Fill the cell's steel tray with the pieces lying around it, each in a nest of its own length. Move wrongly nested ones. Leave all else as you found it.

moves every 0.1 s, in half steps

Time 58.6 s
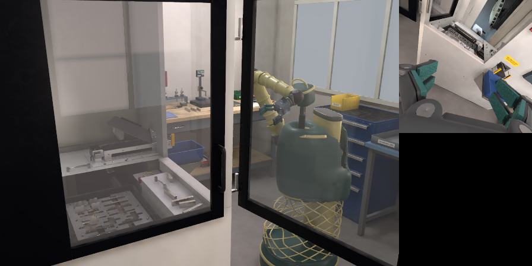C517 R599632766418546466450472582112e596589893

hold
R500496500
R500486500e500486500
R500472500e500470500
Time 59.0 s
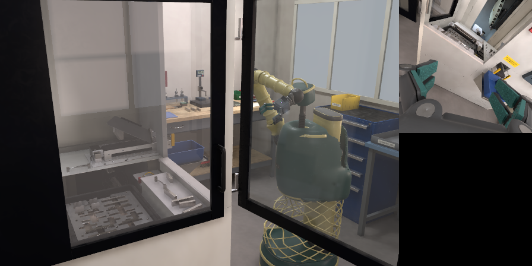C517 R599630766418546466450472582112e596588893

R502460500e500458500
R502452500e502456502
R500448500e502456502
R500450500e500458502
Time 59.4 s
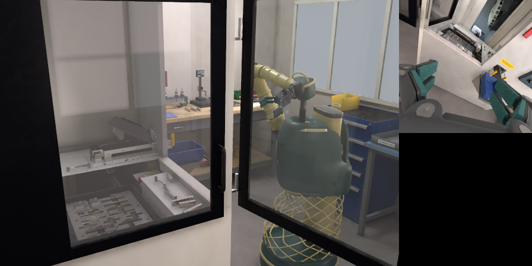C517 R599619766418546466450472582112e596579893

R500456498e500460500
R500460498e500460498
R500462500e500460500
R500462500e500460500
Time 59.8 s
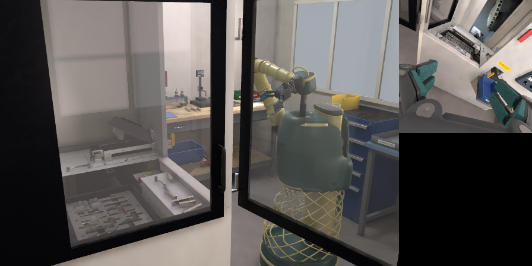C517 R599610766418546466450472582112e596570893

R500458500e500460500
R502460500e500460500
R502460500e500460500
R500462500e500460500
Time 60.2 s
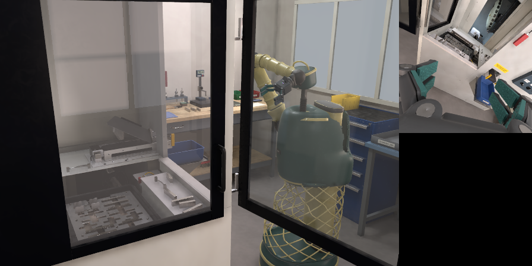C517 R599601766418546466450472582112e596562893

R500464500e500460498
R500472498e497460496
R500486498e497476496
hold
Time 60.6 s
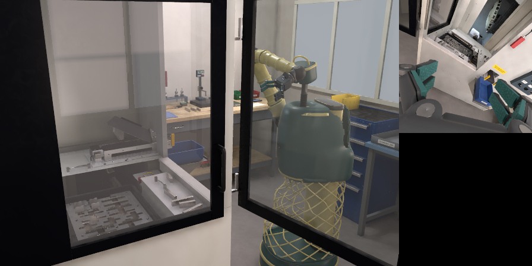C517 R599597766418546466450472582112e596554893

hold
hold
R502498500
R502500500500500500460
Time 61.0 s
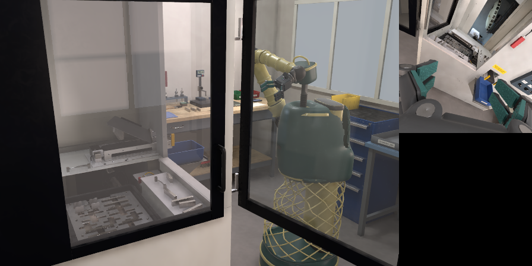C517 R599597766418546466450472582112e596554893

R499512504499504496460
R494528513498510490460
R491548520498516486460
R490564524497520480460
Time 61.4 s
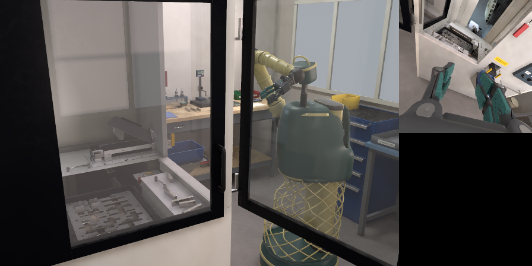C517 R598605769419552472455477586052e595555892

R488572526496522478475
R487576529496524476500
R487576531494524477500e468518493
R489576530496524476500
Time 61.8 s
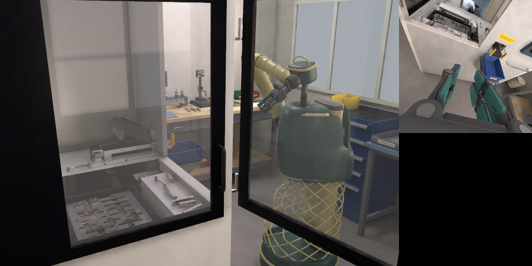C517 R595621775425564483468487594033e590557891

R489576530495524474500
R489576530495526474500
R489572528496524476500
R488570526496522478500e462526501
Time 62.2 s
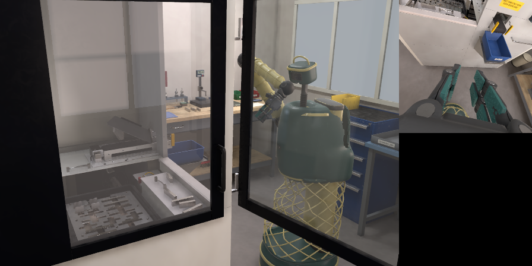C517 R593637782436576493484495599033e583561891

R490566526496520478500
R492558524497520480500
R493548519497516484500
R497538515498512488500
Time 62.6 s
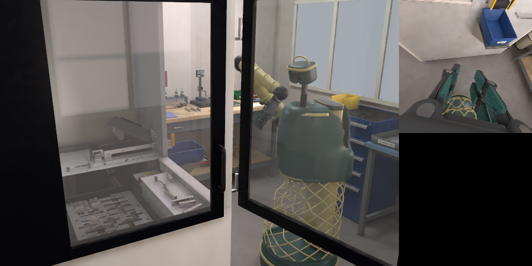C517 R591650787446584499497499600033e576567892

R496528511498510490500
R497520507499506494500
R499512504499504496500
hold
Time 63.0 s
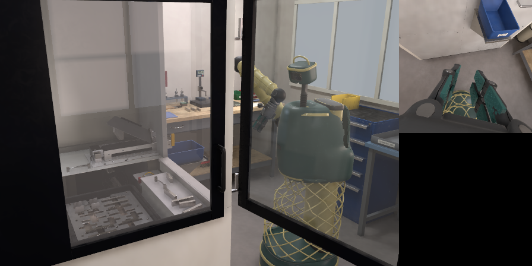C517 R591654788449586501501500600033e574568893

hold
hold
B500500502
B500500508
B500500516
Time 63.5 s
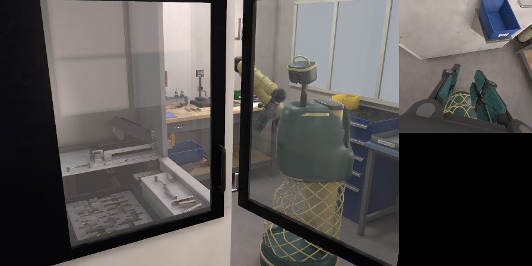C517 R591653787449586500500500600033e573569892

B500500524
R502500498 B500500531
R502500498 B500500538
B500500544
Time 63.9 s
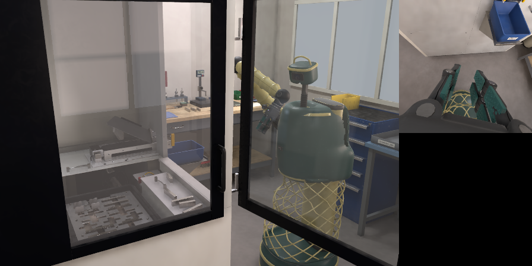C517 R596653778449586495490500599033e568568882

B500500551
B500500557
R502500498 B500500563
Re495506497 B500500567
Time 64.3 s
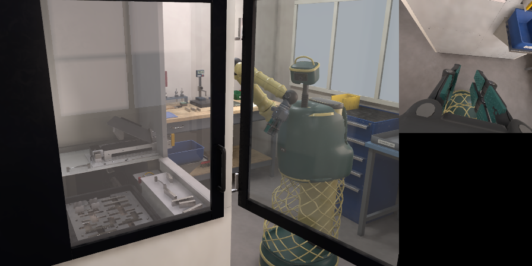C517 R607653763451586486472500596033e562568861

B500500571
B500500575
B500500578
R502498500500498500500 B500500580
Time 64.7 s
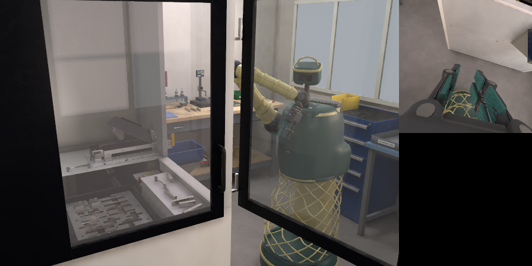C517 R625653747456586475451500587033e557569833

B500500582
R500500500 B500500584
B500500585
B500500584
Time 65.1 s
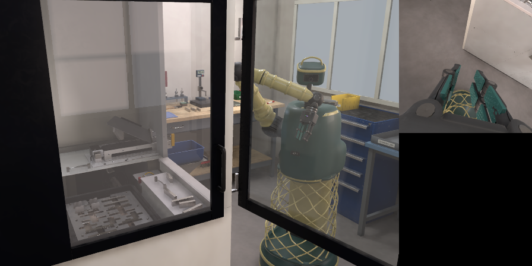C517 R648653735464586465430500572033e560569801

B500500582
B500500580
B500500578
B500500575
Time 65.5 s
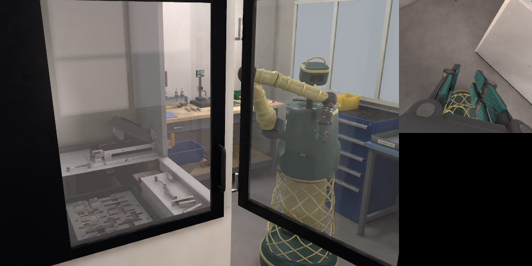C517 R672653729473586457415500553033e571569772

B500500572
B500500567
B500500562
B500500557
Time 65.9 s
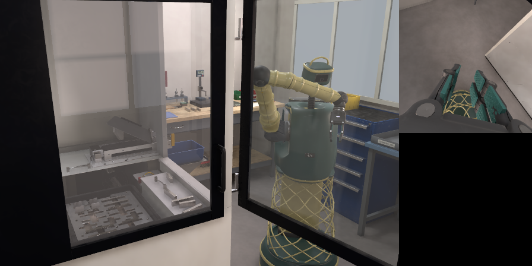C517 R692653729482586452406500535033e586569751

B500500551
B500500545
R498500500 B500500538
B500500530
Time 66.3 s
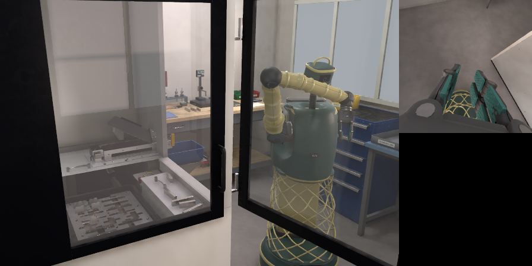C517 R704653731488586451403500524033e598569738

B500500523
B500500517
R500500500500502500500 B500500509
B502500502
